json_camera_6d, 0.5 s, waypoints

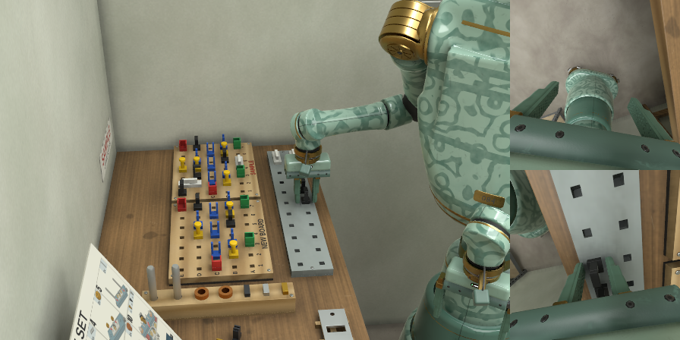R 132 71 1693, 0 86 52, -100 5 -7, 34. L 401 284 1216, 0 85 52, -85 -27 45, 110. Base. Camera 1774, 0 -85 -52
{"right": {"position": [0.132, 0.071, 1.693], "rotation": [0.088, 0.515, -0.852, -0.996, 0.049, -0.073], "gripper": 0.034}, "left": {"position": [0.401, 0.284, 1.216], "rotation": [-0.522, 0.444, -0.729, -0.853, -0.271, 0.446], "gripper": 0.110}, "base": [0.000, 0.000, 0.000]}

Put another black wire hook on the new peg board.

{"right": {"position": [0.132, 0.071, 1.693], "rotation": [0.088, 0.516, -0.852, -0.996, 0.049, -0.073], "gripper": 0.000}, "left": {"position": [0.401, 0.284, 1.216], "rotation": [-0.522, 0.444, -0.729, -0.853, -0.271, 0.446], "gripper": 0.110}, "base": [0.000, 0.000, 0.000]}
